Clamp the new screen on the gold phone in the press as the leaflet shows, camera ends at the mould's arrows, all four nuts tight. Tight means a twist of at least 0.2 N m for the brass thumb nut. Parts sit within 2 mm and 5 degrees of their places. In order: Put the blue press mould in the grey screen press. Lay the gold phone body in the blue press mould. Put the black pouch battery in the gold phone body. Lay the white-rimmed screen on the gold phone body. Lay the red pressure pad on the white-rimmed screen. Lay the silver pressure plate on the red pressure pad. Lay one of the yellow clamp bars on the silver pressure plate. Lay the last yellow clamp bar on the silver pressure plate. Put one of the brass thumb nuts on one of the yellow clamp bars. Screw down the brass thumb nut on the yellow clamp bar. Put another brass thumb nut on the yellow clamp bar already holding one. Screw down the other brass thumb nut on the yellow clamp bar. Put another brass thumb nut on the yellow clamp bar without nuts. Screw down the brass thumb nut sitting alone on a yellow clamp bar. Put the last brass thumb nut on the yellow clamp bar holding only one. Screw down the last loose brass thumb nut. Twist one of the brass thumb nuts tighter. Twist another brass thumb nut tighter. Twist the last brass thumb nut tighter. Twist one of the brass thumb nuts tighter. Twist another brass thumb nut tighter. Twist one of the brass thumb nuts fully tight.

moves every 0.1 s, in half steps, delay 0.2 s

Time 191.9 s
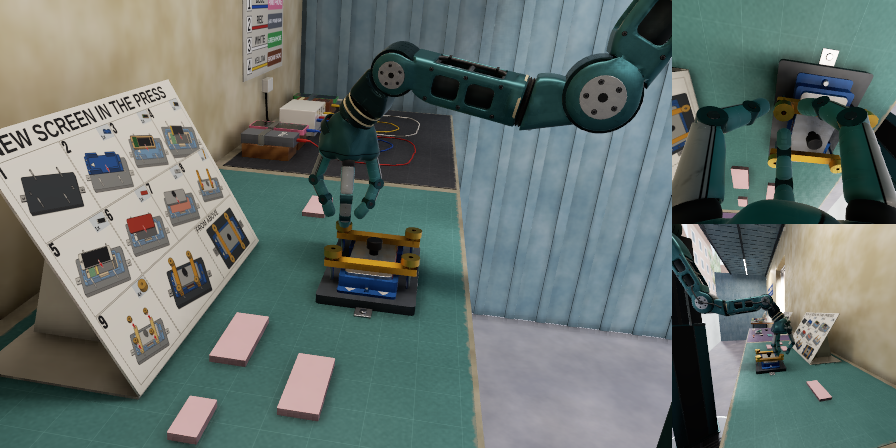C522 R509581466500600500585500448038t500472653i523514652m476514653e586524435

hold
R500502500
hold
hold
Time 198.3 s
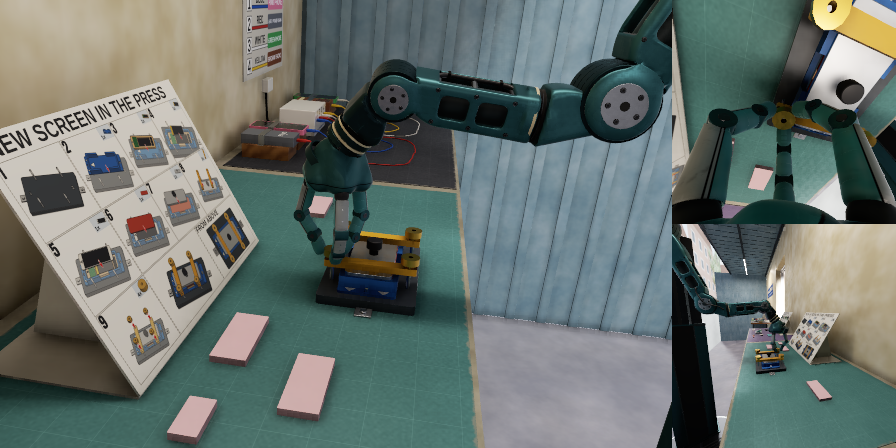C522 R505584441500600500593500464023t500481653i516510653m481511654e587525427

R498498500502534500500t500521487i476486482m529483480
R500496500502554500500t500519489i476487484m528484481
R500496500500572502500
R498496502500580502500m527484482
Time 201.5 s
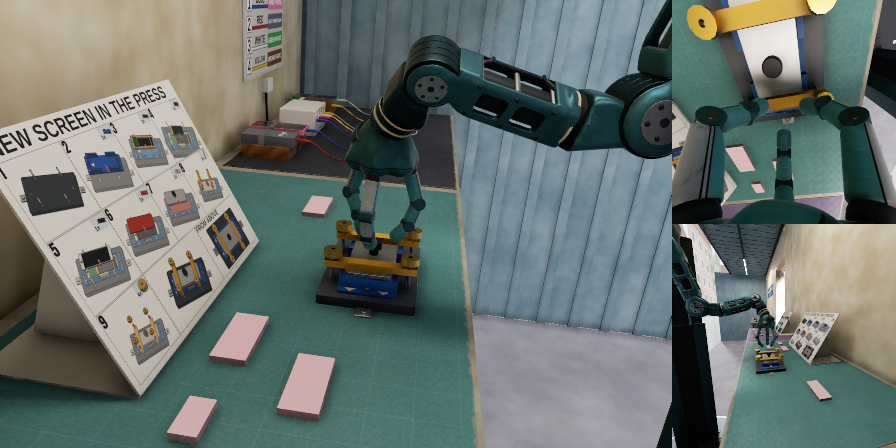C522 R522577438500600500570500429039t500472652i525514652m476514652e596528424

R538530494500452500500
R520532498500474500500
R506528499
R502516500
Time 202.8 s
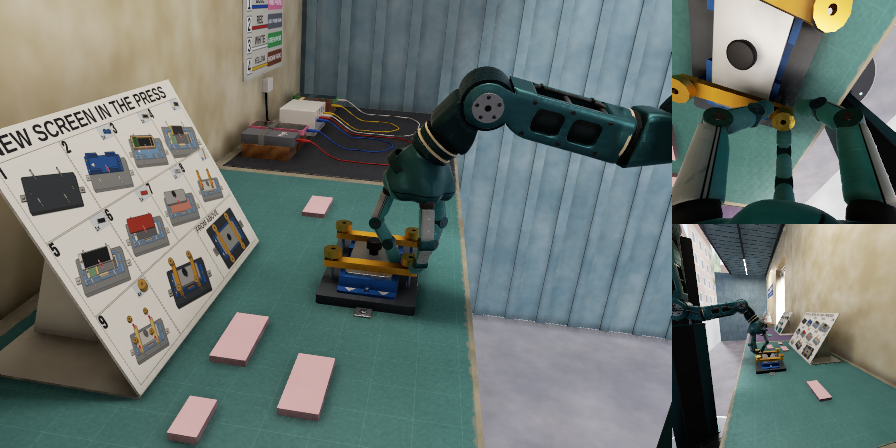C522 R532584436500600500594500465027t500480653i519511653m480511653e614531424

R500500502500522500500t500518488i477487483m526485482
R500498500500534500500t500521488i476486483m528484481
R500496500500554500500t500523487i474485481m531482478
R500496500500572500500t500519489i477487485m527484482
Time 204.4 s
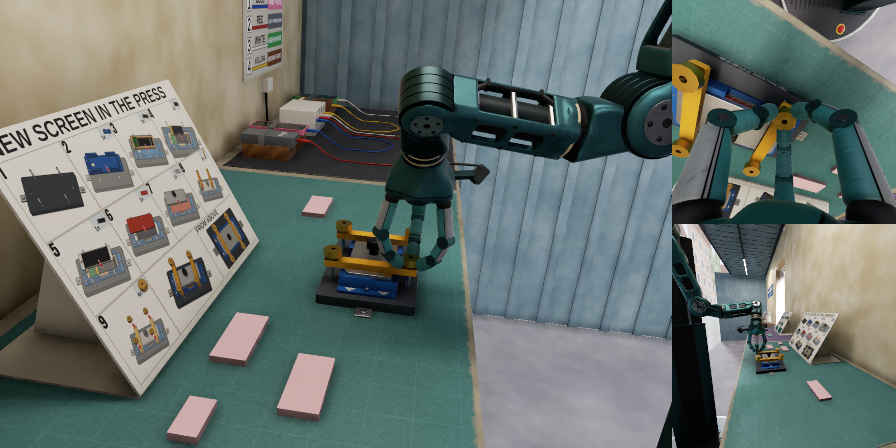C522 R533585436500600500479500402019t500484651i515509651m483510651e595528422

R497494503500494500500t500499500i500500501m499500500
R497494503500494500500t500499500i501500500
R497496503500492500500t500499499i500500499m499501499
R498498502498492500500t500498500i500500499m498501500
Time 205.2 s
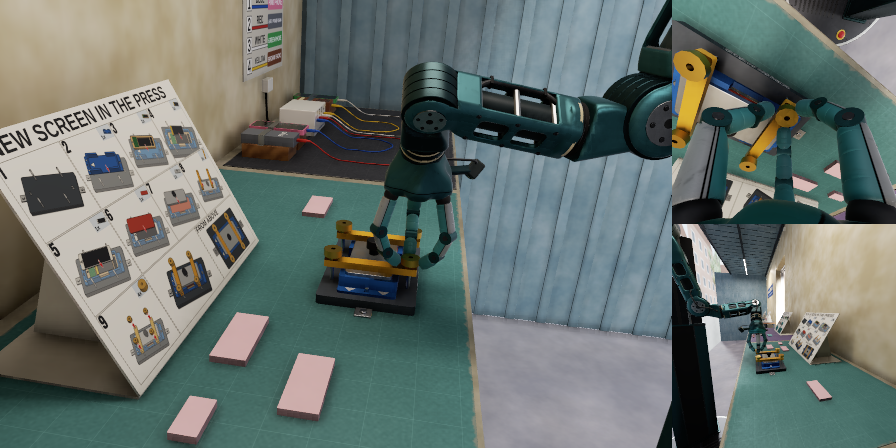C522 R532584437500600500492500400031t500478651i521512651m479512652e596528422

R502500500500410500500
R502500500500410500500
R502500500498410502500
R500500500498412502500
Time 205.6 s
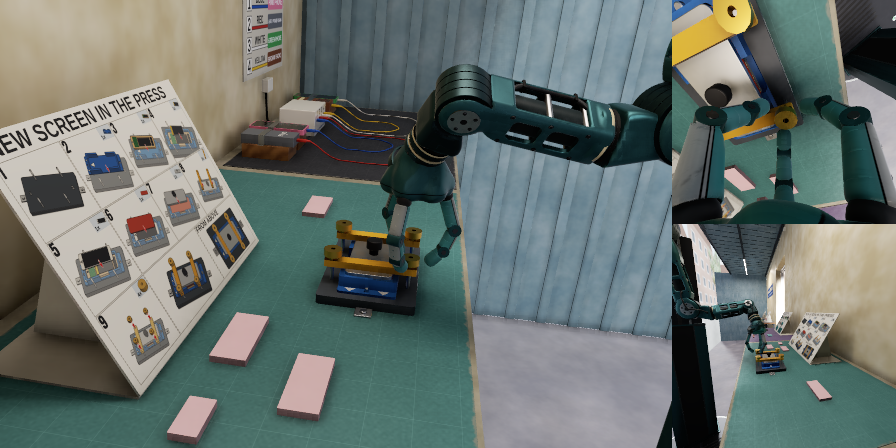C522 R532584436501600500555500416039t500473652i525514652m476514652e606530423

R500500502500418502500
R500500502500448502500
hold
R500500500500498500500
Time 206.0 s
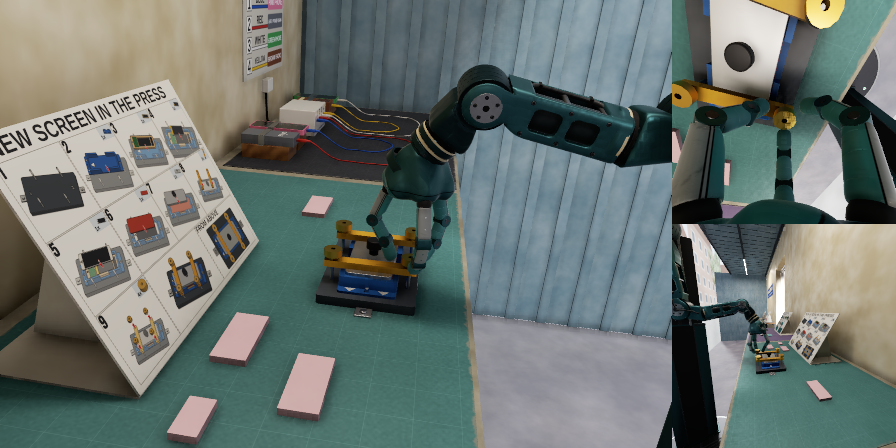C522 R532584436500600500593500464039t500473652i525514652m476514653e614531424

hold
Rt500502500i498499500m502499500
Rt500507500i493496500m507496500
R500502500500504500500t500511500i490494500m511494500
Rt500511500i490494500m511494500
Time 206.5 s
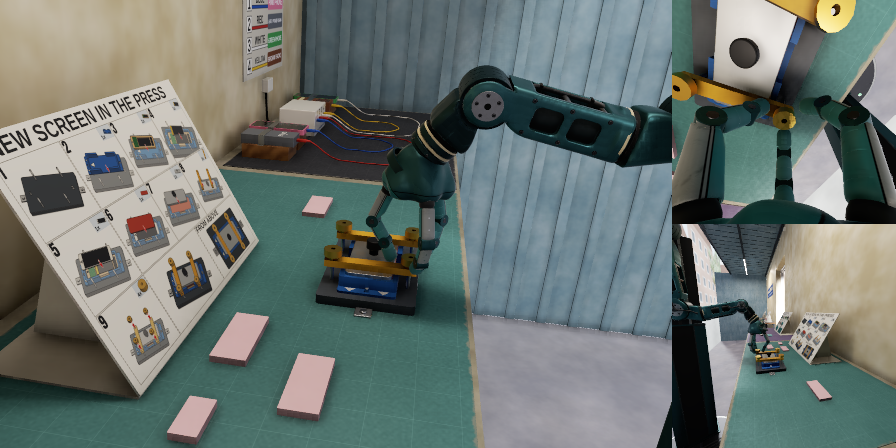C522 R532584436500600500594500467037t500474652i524514652m477513653e614531424

R500500502500504500500i493496500m502499499
R500500502500508500500t500509494i487493492m516491490
R500500502500512500500t500521486i474485479m530482477
R500500500500520500500t500522485i473484478m532481476
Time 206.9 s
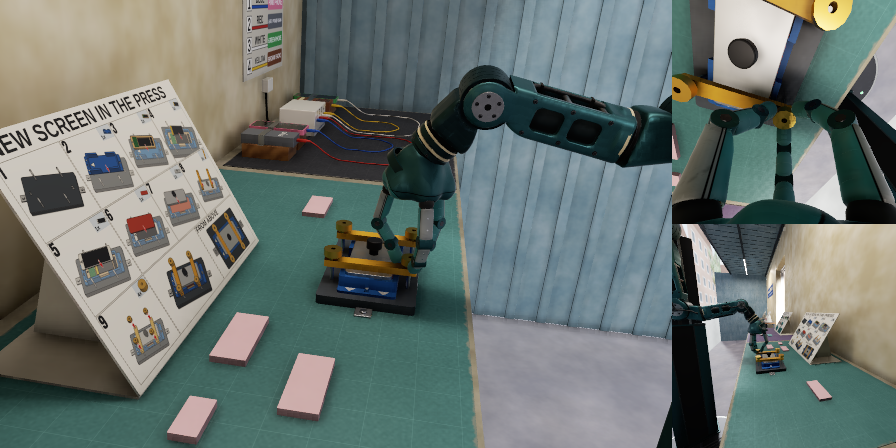C522 R532584436500600500593500464022t500482653i516509653m481511654e614531424

R500498500500534500500t500521488i475486482m530482479
R500496502500554500500t500519489i476486483m529483480
R500496502500572500500i476487484m528484481
R500498500502580500500
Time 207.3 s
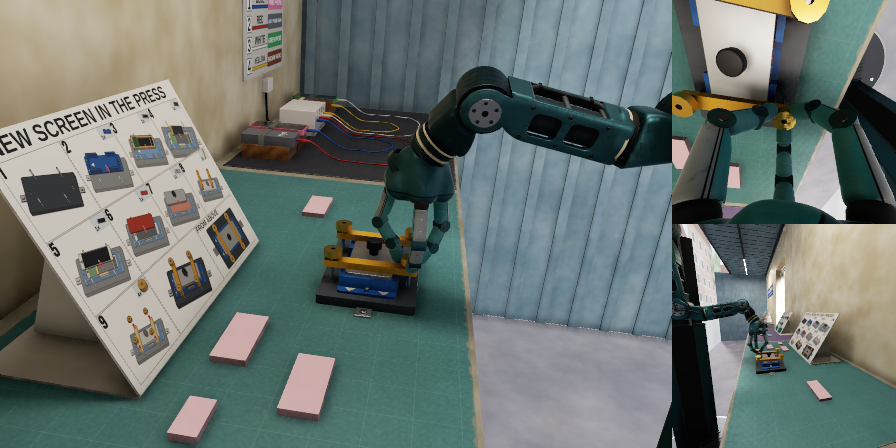C522 R532585436500600499584500445020t500483651i515509651m483510652e613531423

R498498500502582500500
R498496502500582500500t500522487i473485480m531482477
R498496502500582500500t500524485i470483476m534480473
R498498500500582498500t500527483i467481472m537478469
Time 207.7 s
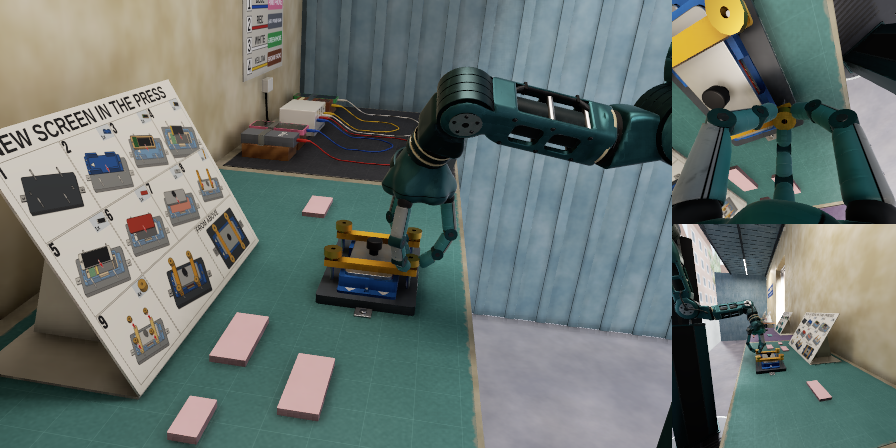C522 R533585436500600500538500407020t500483651i515509651m483510652e606530423

R497496503500576498500
R497496503500548500500m537478470
Rm537478470
hold
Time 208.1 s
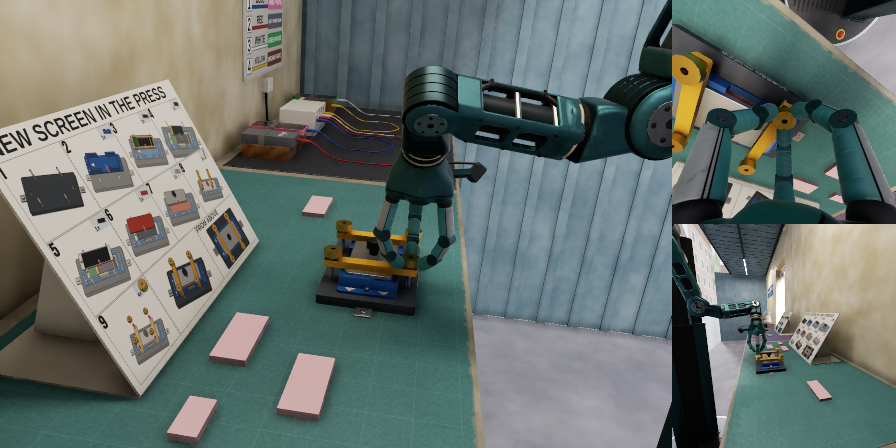C522 R533585436500600500482500402019t500483651i515509651m483510652e596528422

hold
R497496503500498500500t500514493i481489489m521488488
R497494503500494500500t500499500i499500500m501500500
R497494503500492500500i501500500m499500500
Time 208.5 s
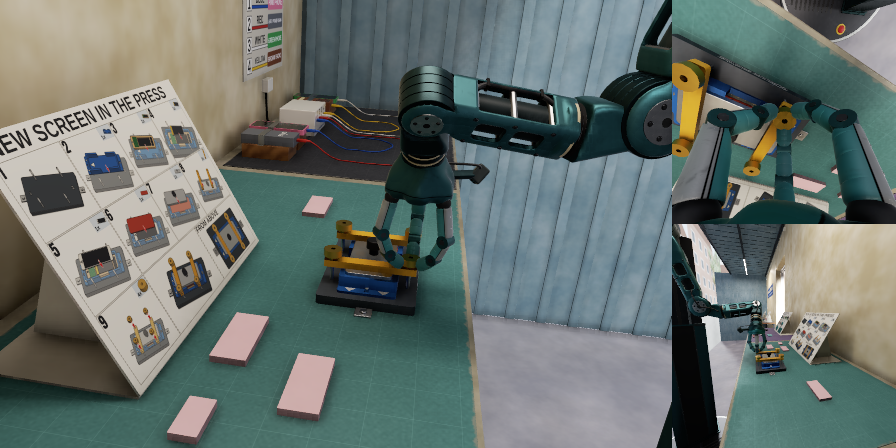C522 R533585436500600500479500402019t500483651i515509651m483510652e595528422

R498496502500494500500t500499500m499501500
R498498502498494500500t500498500i500500499
R500498500498490500500t500497500i500500499m498501500
R500492500500484500500t500493501i504502499m495503500
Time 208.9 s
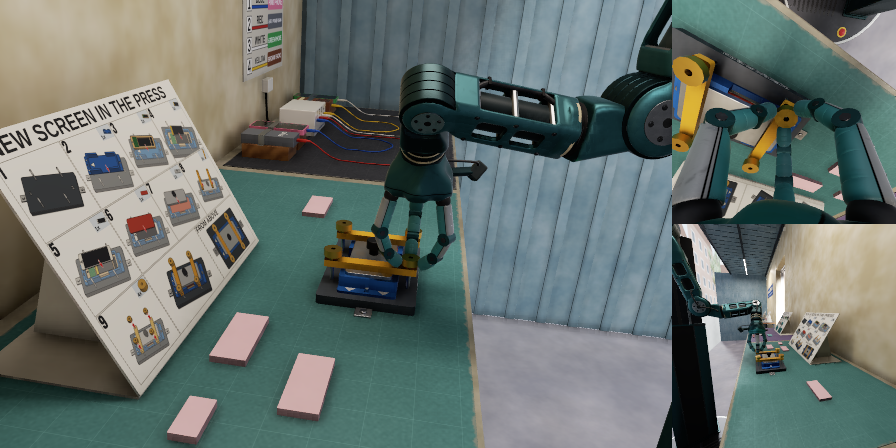C522 R532584436500600501483501401024t500482651i519511653m481511653e595528422

R500484500500478500500t500493501i505503499
R500480500500474500500i505503500
R502482502500474500500t500497501i503501501m498501500
R504484511500472500500
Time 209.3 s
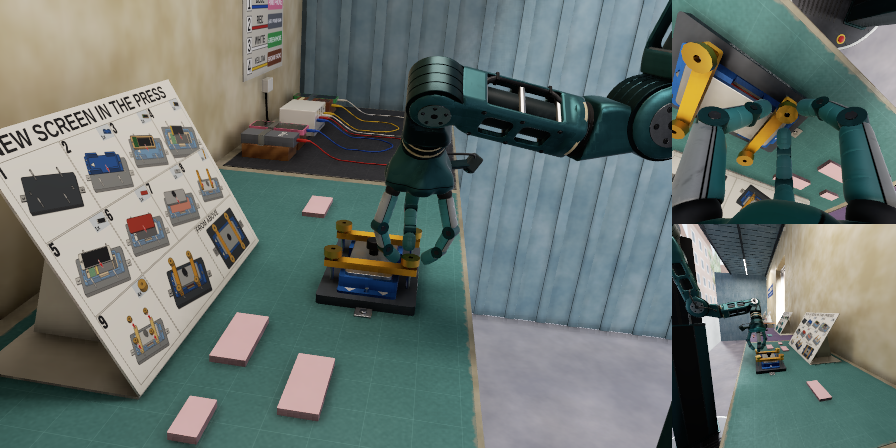C522 R532581437500600500497500400036t500474652i523513652m477513653e597528422

R505484523500470500500
R507490543500456500500
R511496561500438500500
R513502573500426500500
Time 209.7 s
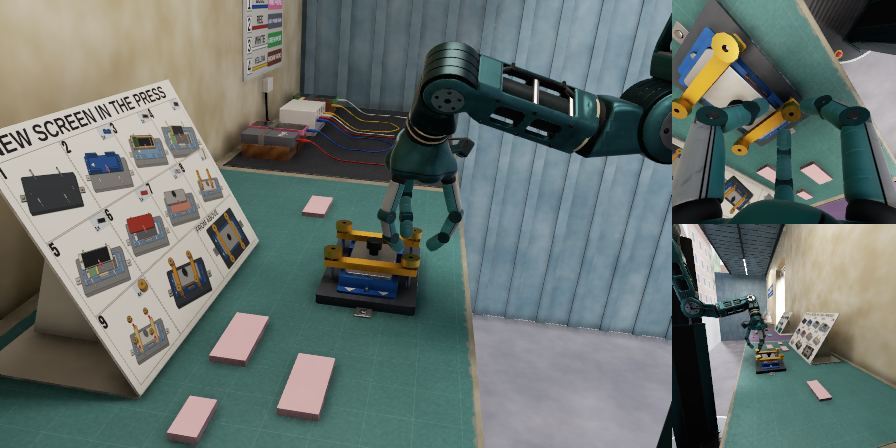C522 R533578439500600500516500401040t500472653i525514652m476514653e601529423

R515506579500420500500
R513514571500428502500
R510522557500442502500
R507526531502468502500
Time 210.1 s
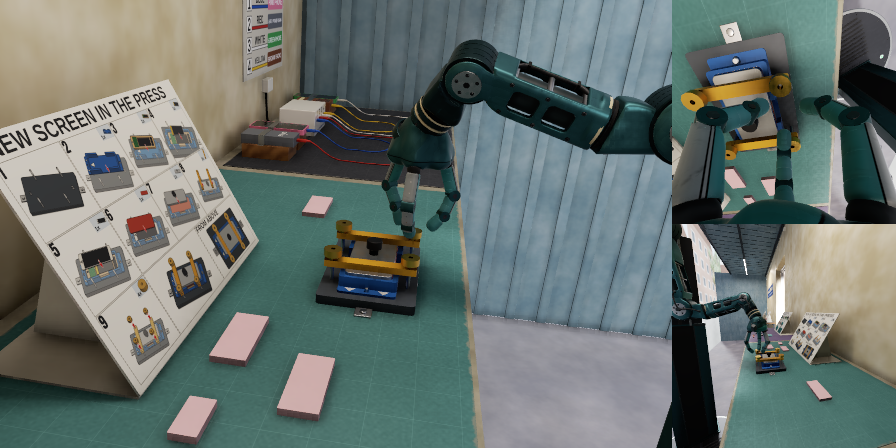C522 R536579456501600499569499428040t500472653i525514653m476514653e609531426

R502526512502488502500
R502516500
R502504500500500500500
hold
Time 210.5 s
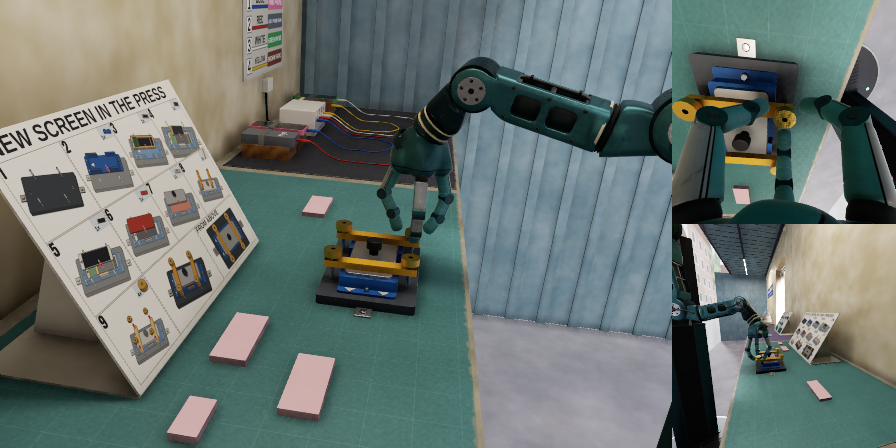C522 R536584462500600500583500444040t500472653i525514653m476514653e612531426

R500500500
Rt500503500i497499500m503498500
R500502500500502500500t500509500i493496500m508496500
R500502500500504500500t500513500i489494500m511494500
R500502498500504500500t500513500i489494500m511494500
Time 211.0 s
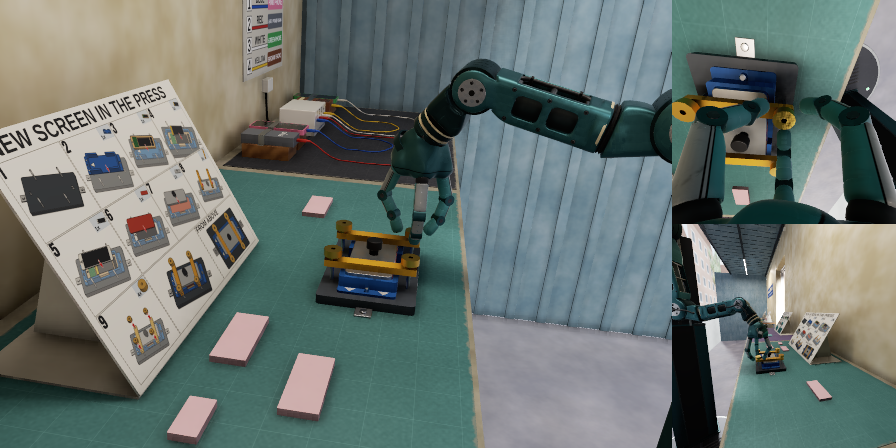C522 R537584462500600500583500444039t500473653i524514653m476514653e612531426

R500500500500506500500t500506500i493496500m500500499
R502500500500508500500t500507496i492495495m511494494
R502502500500510500500t500519488i477487484m526485483
R500500500500520500500t500528481i467481473m536479473
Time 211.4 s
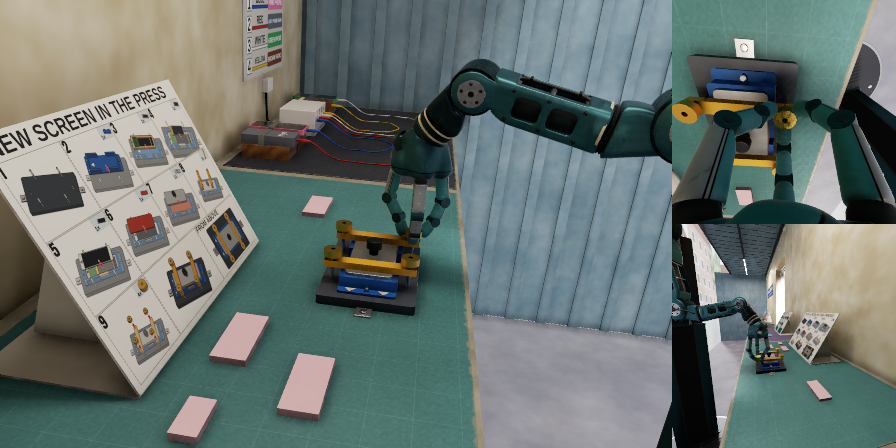C522 R536584462500600500581500441023t500483654i517510654m481511655e612531426

R500498500500534498500t500523486i473484480m531482479
R502498500500554498500t500524486i471484479m532481477
R502498500500572500500t500527483i468482475m535480473
R500498500502582500500t500530480i465480471m538478469
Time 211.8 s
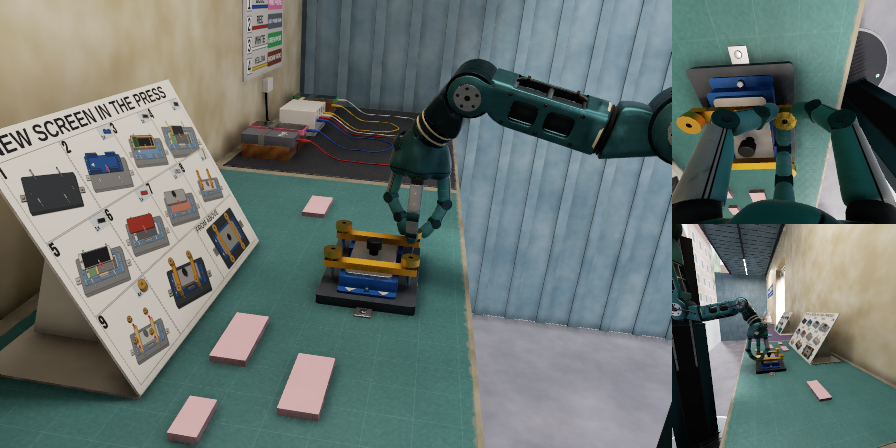C522 R537585462500600500571500429019t500484652i515509652m482510653e611531426

R500498500502584500500t500531479i464479469m539477467
R500498500500584500500m539477468
R498498500500582500500t500530480
R498498500500582500500
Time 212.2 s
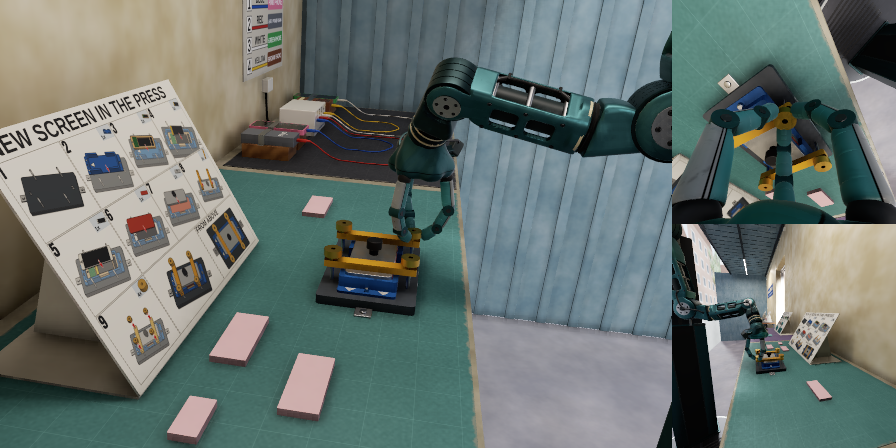C522 R537585462500600500520500402019t500484652i515509652m483510652e604530427

R498498500500576500500
R498496500500550500500
hold
hold
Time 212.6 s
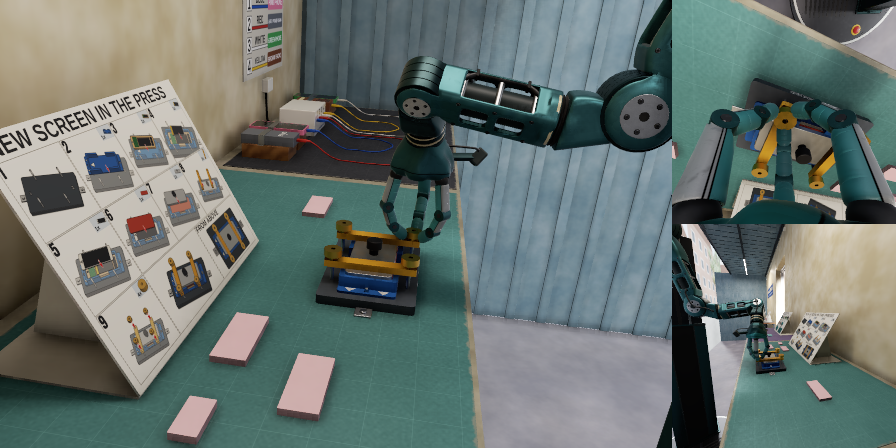C522 R537585462500600500462500407019t500484652i516509652m483510652e595527429

hold
R496496501500500500500t500516491i479488487m522487487
R496496501500496500500t500501500i499500500m501500500
R498496500500494500500t500499500i501500500m499500500
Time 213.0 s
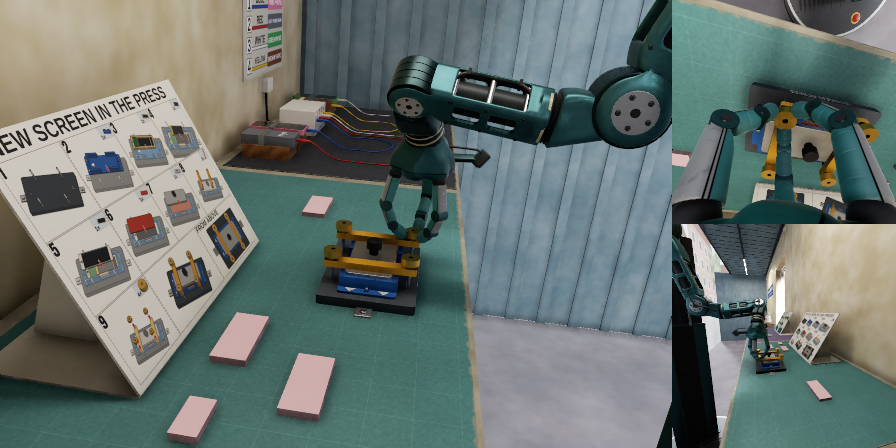C522 R537585462500600500455500411019t500484652i516509652m483510652e593527430

R498496500500494500500t500499500m499501500
R498498500500494500500t500499499i500500499m499501499
R500496500500492500500t500498499i500500499m498501499
R500490500500486500500t500490500i505503499m493504500
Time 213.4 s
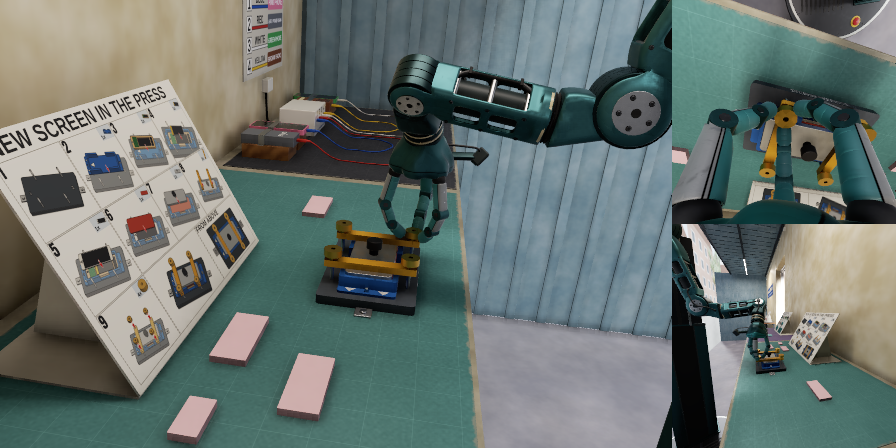C522 R537584462500600500459500409024t500482653i519511653m481511653e593527430

R500486500500480500500i507504499m495503500
R502484500500476500500i506503499
R500482500500472500500i502501500
R492480502500472500500
